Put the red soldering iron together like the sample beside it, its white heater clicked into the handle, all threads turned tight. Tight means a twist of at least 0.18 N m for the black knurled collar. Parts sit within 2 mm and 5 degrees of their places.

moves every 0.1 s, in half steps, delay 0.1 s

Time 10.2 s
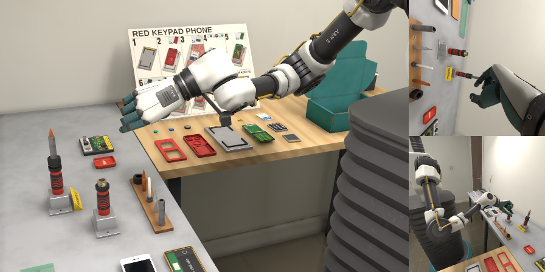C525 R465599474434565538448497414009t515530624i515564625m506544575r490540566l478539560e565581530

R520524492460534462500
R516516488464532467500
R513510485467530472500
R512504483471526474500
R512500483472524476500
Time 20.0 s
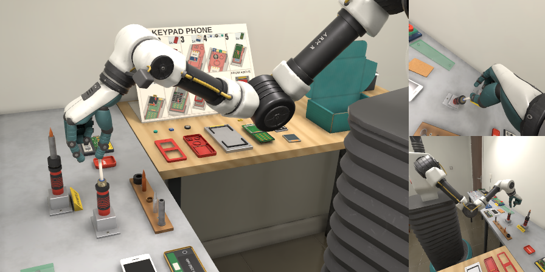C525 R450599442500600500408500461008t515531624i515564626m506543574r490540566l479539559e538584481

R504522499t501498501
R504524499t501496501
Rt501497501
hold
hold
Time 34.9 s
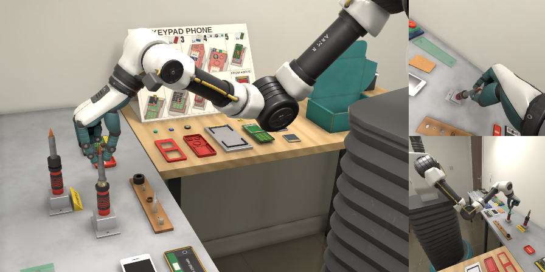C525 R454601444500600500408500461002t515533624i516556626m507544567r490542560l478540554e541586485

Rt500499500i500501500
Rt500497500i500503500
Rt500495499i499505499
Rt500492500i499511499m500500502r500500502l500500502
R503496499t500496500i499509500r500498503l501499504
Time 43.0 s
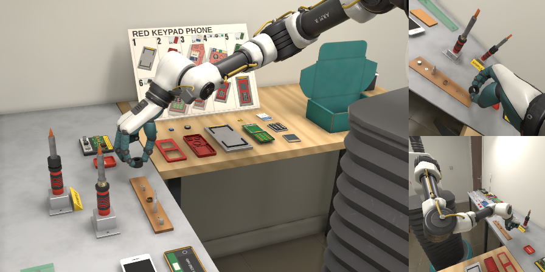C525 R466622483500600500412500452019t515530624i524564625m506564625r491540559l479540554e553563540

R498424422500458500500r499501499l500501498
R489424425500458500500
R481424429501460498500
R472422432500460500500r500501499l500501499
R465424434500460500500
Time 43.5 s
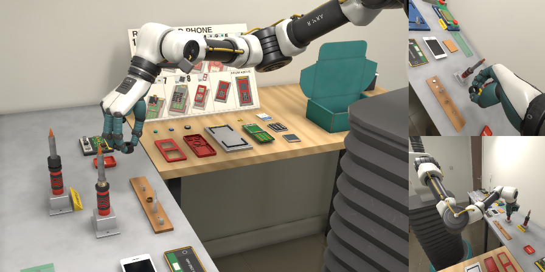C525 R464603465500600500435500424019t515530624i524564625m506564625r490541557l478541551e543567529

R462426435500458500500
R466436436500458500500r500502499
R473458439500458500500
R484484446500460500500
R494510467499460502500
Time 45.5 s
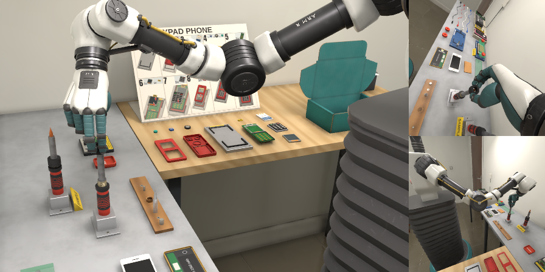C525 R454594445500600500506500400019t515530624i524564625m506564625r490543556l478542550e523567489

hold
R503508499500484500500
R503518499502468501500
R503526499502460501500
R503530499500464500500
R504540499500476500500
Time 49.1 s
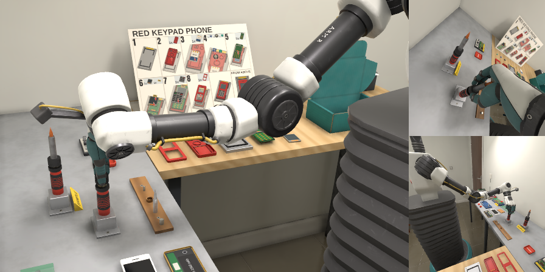C525 R454611445500600500484500599019t516530624i524564626m507564624r490543556l478542550e535573449

hold
hold
R504496499500496500500t500506499i500496499m499498500
R503496499500488500500t500501500i500499500m499500500
R503498499500454500500t500498500i500502500m500502500
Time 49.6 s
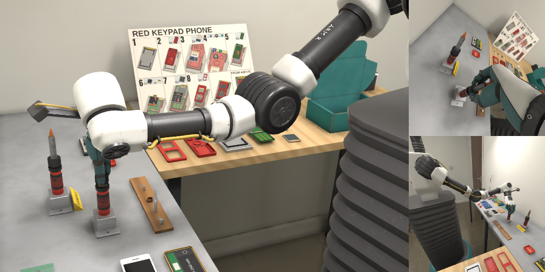C525 R454611445499600500486500599019t516530624i524564626m507564625r490543556l478542550e533571448

R503498499498416499500t500496500i499504500m501504500
R504498501500392500500t499496500i499504500m501504500
R501498503500384500500
R502498501499382502500i500502500m500501500r500499502l500499501
R500498500499382502500t500499500r500498504l500499503
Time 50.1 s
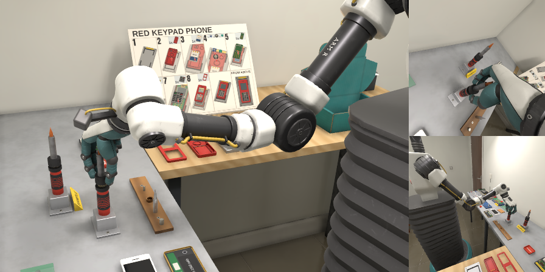C525 R455611445501600500426501567028t516526625i524569626m507569625r490543556l478542550e544585459

R500496500499382502500i500500499r500496505l501498506
R500496500500382500500r500498506l501499504
R500496500500384500500r500500504
R503498499498386499500t499499500r500501503l500500502
R503498499498388499500m499501500r500500502
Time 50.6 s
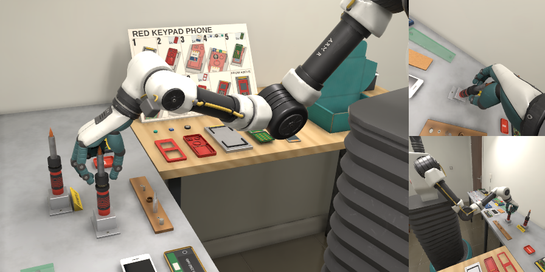C525 R454612445500600501404501471029t516525624i524569625m507569625r490540563l479540556e546590483

R503496499498390499500r500500502
R501496498498392499500r500500502l500500502
R501496498498392499500
R501496498498396499500
R500494500498404499500l501499501
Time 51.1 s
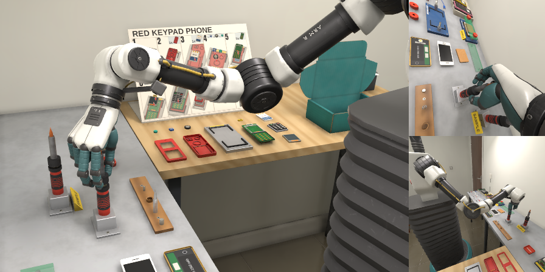C525 R454612445500600501478501402030t515524624i524569625m506570625r490540566l478540559e533579493

R503496499499412497500
R504494499500432500500
R507494498500464500500
hold
hold
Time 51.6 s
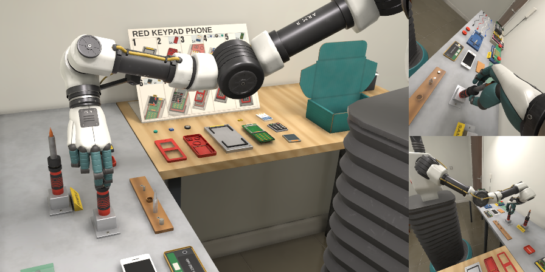C525 R454612445500600500533500406030t515524624i524569625m506570625r490540566l479539560e521565479

hold
R503496499500500500500
hold
Rt500506500i500496500m500496500
hold
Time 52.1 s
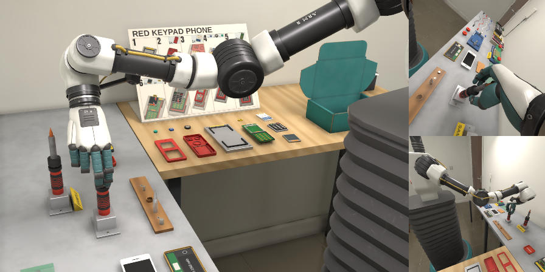C525 R454612445501600500533500406030t515524625i524569625m506570625r490540566l479539560e520565478

Rt500501500i500496500m500496500
Ri500496500m500496500
Ri500496500m500496500
Ri500496500m500496500
Ri500495500m500496500
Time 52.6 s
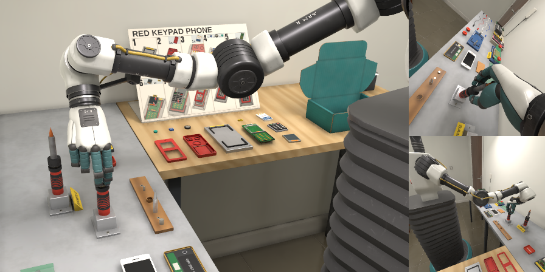C525 R454612445500600500533500406023t515525625i524563625m506563625r490540566l479539560e520565478

Ri500501500m500496500
Rt501504500i500499500m501500500
Rt501509498i499497499m500499499r500500499l500500499
Rt501512497i499495498m500497498r500500497l500500497
hold
R504498499500518500500i499494498m500495498r500500497l501500497
R504498501500550500500r500500497l501501497
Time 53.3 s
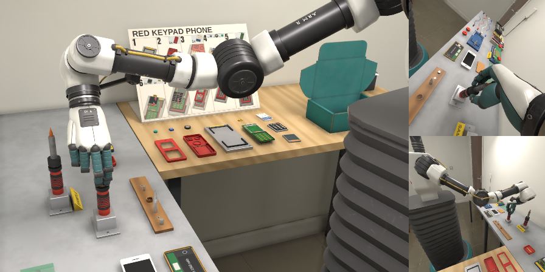C525 R454612445501600500533500406020t515527624i524562625m506561625r490540564l479539558e520565479

R504496501499574502500t501511498
R504496501499590502500t502512497i499494498m500495498r500500497l500500498
R503496499500600500500t503513497i499493498m500493498r500500497l500500498
R503496499500608500500l500500498
R503496499500610500500t504513497m499492497r499501498l500501498
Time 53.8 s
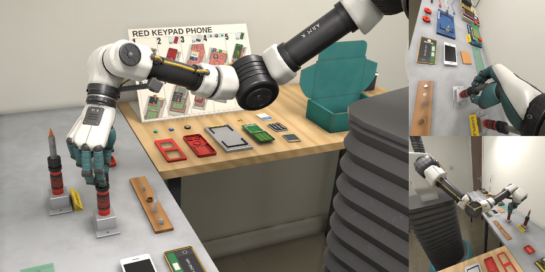C525 R454612445500600500481500402019t513528624i524561625m506561625r491540560l479540554e532578493

R503496499499610502500i499493498r499501498
R503498499499612502500l500501499
R503496499502616501500
R503496499502620501500r500501499l500501499
R503496499502620501500
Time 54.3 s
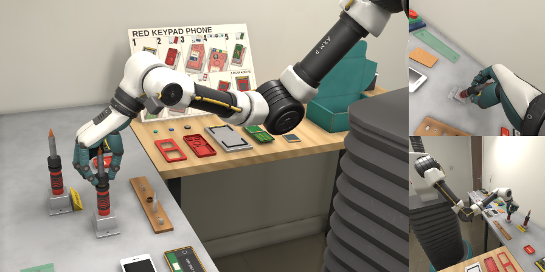C525 R454612445501600499405500469018t514528624i524561625m506561625r490541557l479541551e545590484

R504496499502620501500
R504496499502620501500r500502499
R504496499502620501500
R505496497502620501500
R505496497503616499500
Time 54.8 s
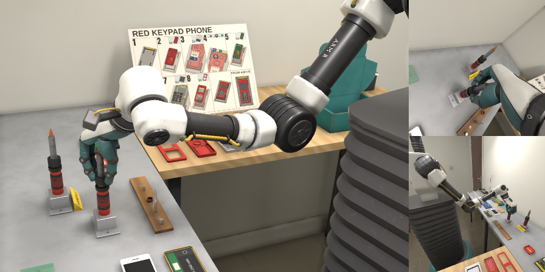C525 R454612445500600499425501566018t514528624i524561625m506561625r490543556l478542551e544586460

R505496497503604499500
R505494497502568501500
hold
hold
hold
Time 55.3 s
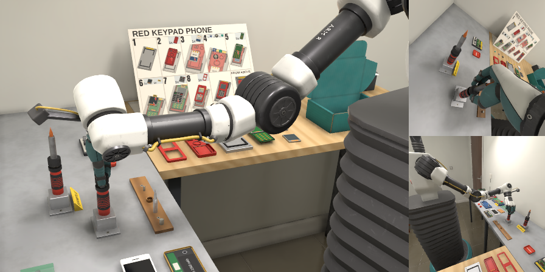C525 R454612445499600500486499599018t514528624i524561625m506561625r490543556l478542551e533571448

R503496499498498499500t502507499i499496499m500496499
R503496499498490499500t499500500i500499500m500500501
R503496499500456500500t500498500i500502500m500502500
R503498497500418500500t500496500i500504500m500504500
R503498499500394500500t500495500i500507500m500507499r500499502l500499501
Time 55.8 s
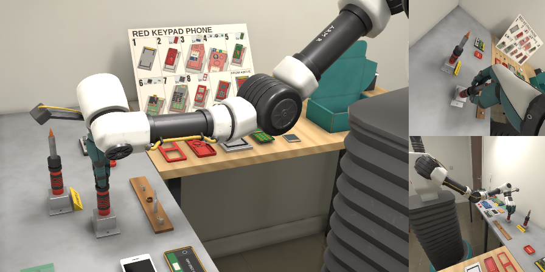C525 R454612445500600500474500597021t514526625i525563626m506562626r490543556l478542551e535574450

R500496500500386500500t500498500i499506499m500507499r500496504l501498505
R500496500499382502500i499504500r500499505l500499504
R502496501499380502500t501501500i499501500m501501500r500499503l501498504
R502496501499382502500r500501504l500499504
R503496499500382500500i500499500l501499504
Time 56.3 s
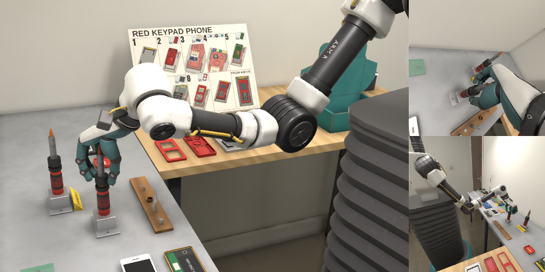C525 R454612445501600499405501532032t514523625i524570625m506570625r490541560l478540555e547590468

R503496499500382500500r500501503
R503496499500384500500r500500502
R502496501498388499500l500500501
R503496499498392499500r500499501
R502496501498392499500r500499501
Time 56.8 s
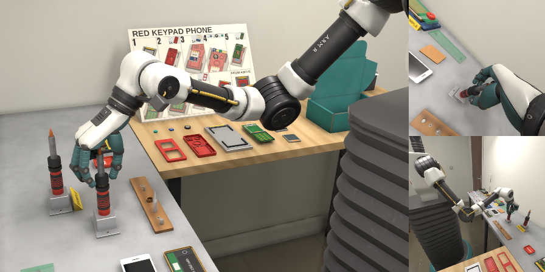C525 R454612445500600501423501437031t515524625i524569625m507569625r490541565l479539559e542586491

R502496501498392499500
R502496501499396497500
R502494501499404497500
R503494499500412500500
R504494499500432500500
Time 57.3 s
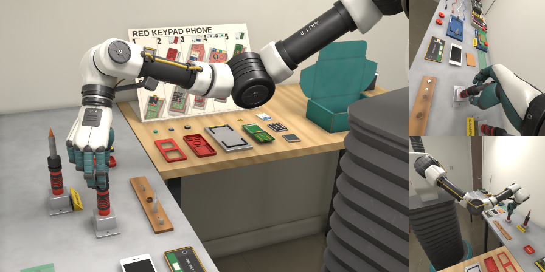C525 R454613445500600501495501400031t515524625i524569625m507569625r490540566l479539560e527573487

R505494497500464500500
R504496501500488500500
R504496501
hold
Rt500506500i500495500m500495500
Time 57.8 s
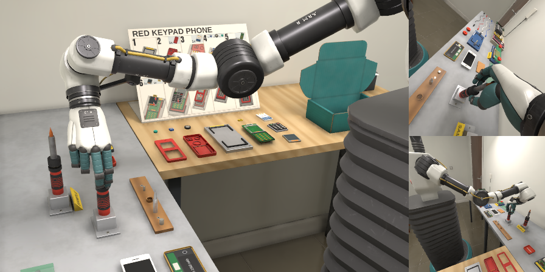C525 R454612445500600500534500406031t515524625i524569625m507569625r490540566l479539560e520565478

hold
Rt500506500i500495500m500495500
Rt500500499i500495500m500495500
Rt500500499i500495500m500495500
Ri500499500m500495500
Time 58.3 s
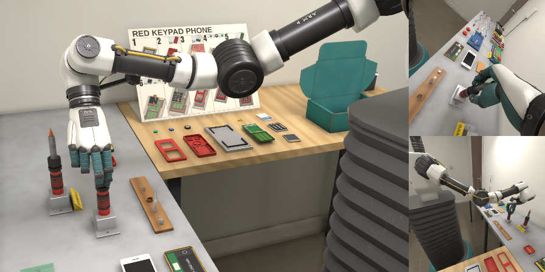C525 R454612445500600500533500406022t515527625i524564626m507563625r490540566l479539560e520565478

Rt500508499i500498499m499500499
R504496501t501514497i499497498m499499498r500500498l500501498
R504496501500506500500r500500497l501500497
R503496499500534500500t501511498i499496499m500497499l501500497
R503496499500564500500i499495499r500500497l501501497
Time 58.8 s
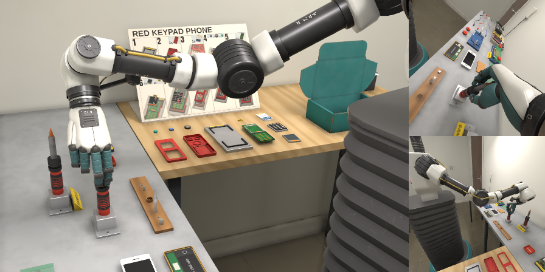C525 R454612445500600500533500406020t515528624i524563625m506562625r490540565l479539558e521565479

R504496499499584502500i499494499r500500497l501500497
R504496499499596502500t501512497m500496499l500500498
R503496497500604500500i499493498r500500497l500500498
R503496497500608500500t503513496m500495498l500500498
R501496496500610500500r500501497l500501498
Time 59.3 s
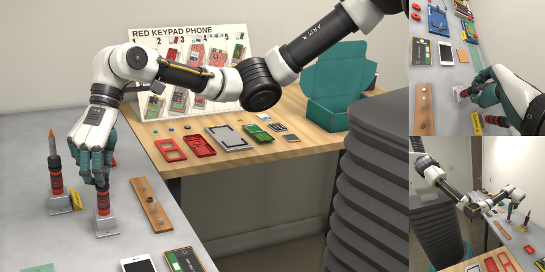C525 R454612445500600501462501407019t513529624i524562626m506562625r491540560l479539554e534579494

R501496498499610502500
R501496498500612500500l500501499
R503496499500616500500t504514497r499501499l500501499
R503496499502618501500
R503496499502620501500
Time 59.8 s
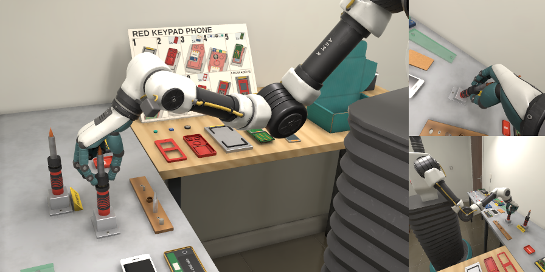C525 R454612445501600499402500479018t513529624i524562625m506562625r490541557l479541552e546590482

R503496499503620499500t505513497r500502499
R503496499503620499500
R503496499503620499500
R503496499503618499500
R503496499503614499500
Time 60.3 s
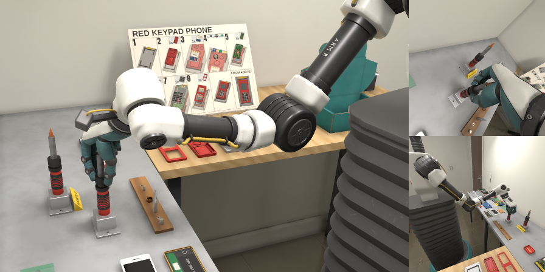C525 R454612445499600499425501567018t514529625i524562625m506562625r490543556l478541551e543584458

R504494499503588499500
R504494499503548499500
hold
hold
hold
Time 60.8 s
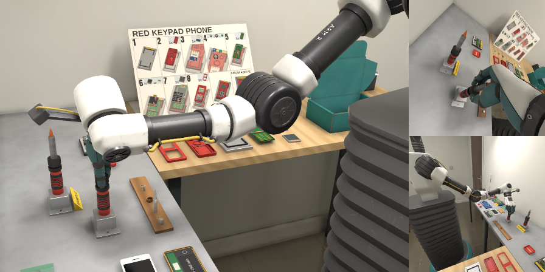C525 R454613445499600500487500599018t514529625i524562625m506562625r490543556l478541551e533571448

R503496499501498498500t502507498i499496499m500498499
R503496499501490498500t499500500i500499500m500501500
R503496499498454499500t500498500i500502500m500502500
R503496499498418499500t500496500i500504500m500504500
R502496501500394500500t501495500i500506500m500506500r500499502l500499502
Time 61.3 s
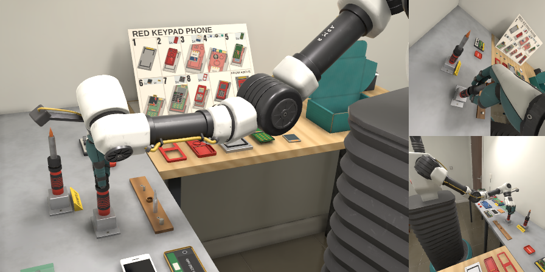C525 R454612445500600500474500597021t514527625i524563626m506564625r490543556l478541551e535574450

R502496501502386501500t500497500i500505500r500496503l501497503
R503498499502382501500r500499505l500498505
R503496499500380500500t500501500r500499503
R503496499500380500500r500501505l501500503
R503496499497380501500l501500502
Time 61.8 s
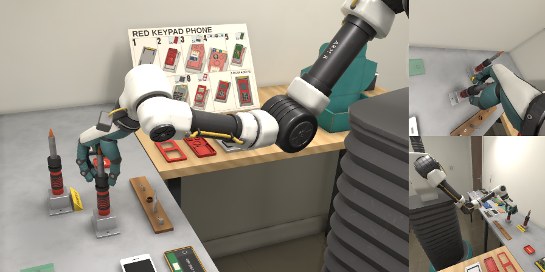C525 R454613445500600500409500542031t514523625i524569626m506569625r490541560l478539555e547590467

R503496499498384499500
R503496499498386499500r500500502l500500502
R503496499498388499500
R503496499498390499500r500499501
R501494498498392499500r500499501
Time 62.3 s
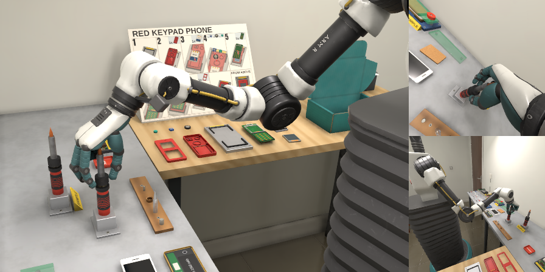C525 R454613445500600501417500444031t515524625i524570626m506569625r490541565l479539559e542586491

R502496501498394499500
R502496501499396497500
R502496501501404498500
R503494497500412500500
R505494497498432499500
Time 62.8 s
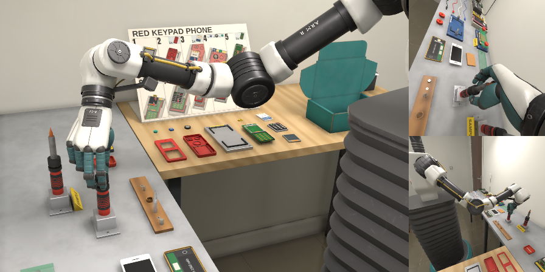C525 R454613445500600501503501400031t515524625i524570626m506569625r490540566l479539559e526572487

R504492499498464499500
R504494501
hold
hold
Rt500506500i500494500m500496500
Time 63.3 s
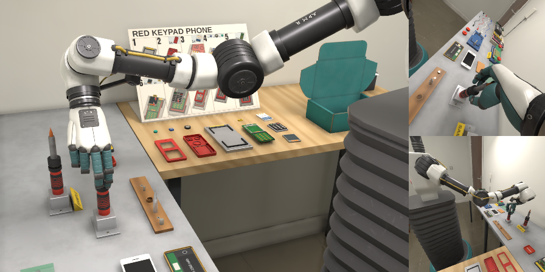C525 R454612445501600500533500406031t515524625i524570626m506569625r490540566l479539559e521565479

hold
Rt500506500i500494500m500496501
Rt500500499i500493499m500495500
Ri500494500m500495500
Ri499499499m500494499
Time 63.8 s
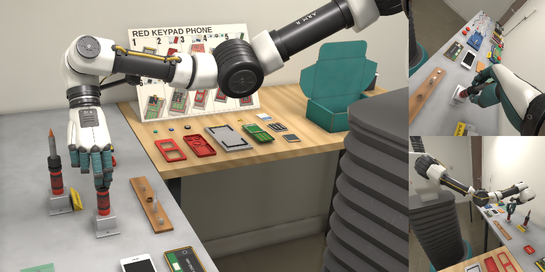C525 R454612445500600500533500406022t515527625i524563626m506564626r490540566l479539559e521565479

Rm500495500
Ri499497499m501500500
Rt501507499i500494499m500499499r500500499
Rt501511498i499492499m500497498r500500497l501500498
R504496501502504501500m499496498
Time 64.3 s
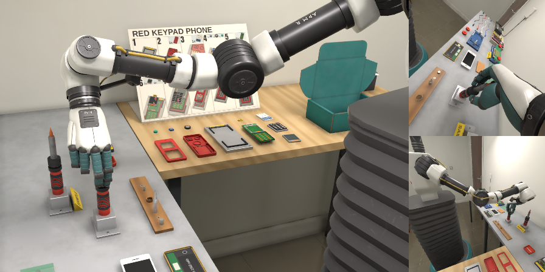C525 R454612444500600500533500406021t515525624i524562625m507561626r490540566l479539559e521565479

R504496501502532501500i499493498r500500497l501501497
R502498501502564501500m500496498r500500497
R504496501499584502500l500500498
R504496501499596502500t502511498i498493498m500496499r500500497l500500498
R502498501500604500500t503512497m500495498l500500498
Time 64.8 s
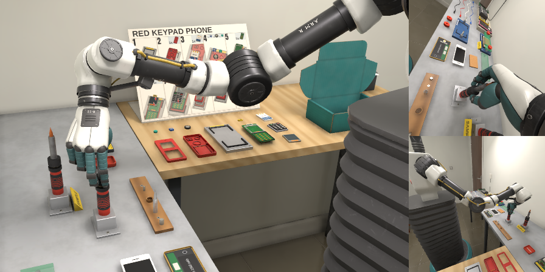C525 R454612445500600501505501400019t514527624i525560626m506560625r490540561l479540556e528574488

R503498499500608500500t504512497i498492498m500493498r500500497l500501498
R503498499499608502500i498491497m500493497l500501498
R503498499499610502500r499501498l500501498
R503498499500612500500
R504496499500616500500
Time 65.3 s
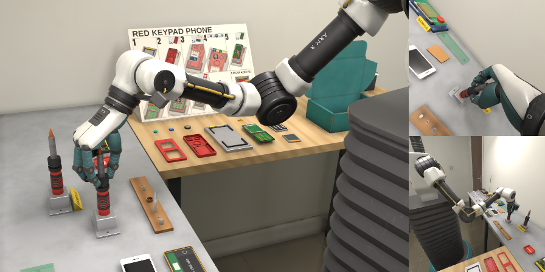C525 R454612445500600500418500443018t513527624i524560626m506560625r490540558l479540552e543587491

R504496499502618501500t504513497i499493498m499494498r500501499l500501499
R504498499503620499500
R504496499503620499500
R504498499503620499500r500502499
R505498497503620499500
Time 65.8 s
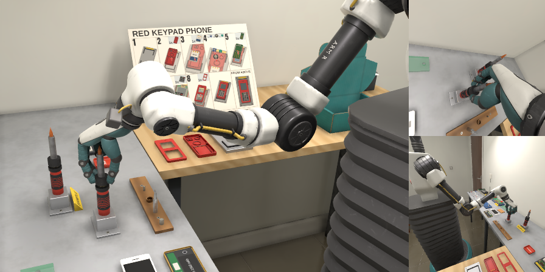C525 R454613445500600498409501540018t514527624i525560626m506560625r490542556l478542551e547589466

R505496497503618499500
R505496497503612499500
R505496497503588499500
R505496497503546499500
hold
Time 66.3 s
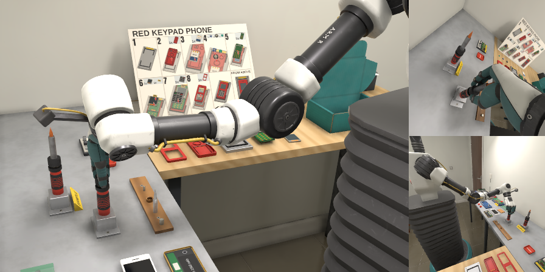C525 R454613446499600500475500597018t514527624i525560626m506560625r490543556l478542551e534573449

hold
Rt504511497m500496498
R503496497t504509498i498494498
hold
Rt502504499i499496499m500498499
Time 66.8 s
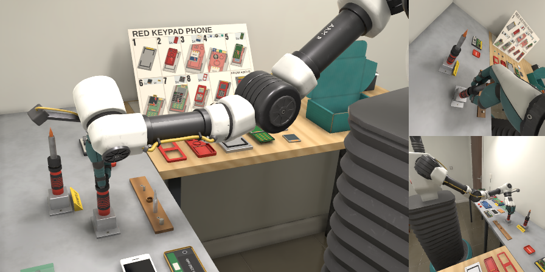C525 R454613446500600500487499599018t514527624i524560626m506560625r490543556l478542551e533571448

R503496497498496499500t499500500i501499500m500499500
R503496497498474499500t499498500i500502500m500502500
R501498498500436500500t500496500i500503500m500504500
R503498499500404500500t500494500i500509499m500508500r500499502l500499501
R502496501499388502500t501498500i499508499m501508500r500496503l501497503
